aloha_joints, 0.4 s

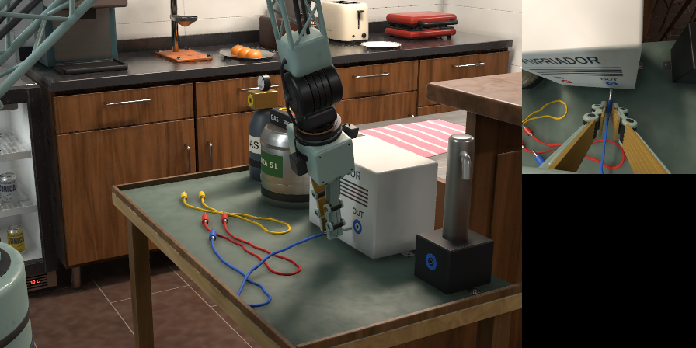R joints -13 47 116 109 12 -92, 798 238 74, 30 26 -92, -1 -96 -28, 14. Torso joints 160. Camera -11 -1033 651, 43 85 -30, 89 -46 -1
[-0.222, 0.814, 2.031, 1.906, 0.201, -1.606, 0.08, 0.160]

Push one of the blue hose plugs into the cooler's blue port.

[-0.219, 0.819, 2.012, 1.829, 0.201, -1.539, 0.00, 0.160]
